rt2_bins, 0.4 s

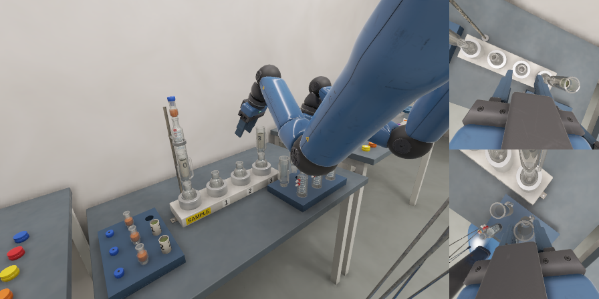R 542 -190 198, 25 24 -94, 68 -73 0, 40. L 641 -3 275, 50 8 -86, 17 -99 0, 48. Camera 41 509 533, 76 -53 -39, -60 -80 -9

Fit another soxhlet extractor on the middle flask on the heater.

0 148 149 152 129 128 72 174 113 197 106 128 128 128 125
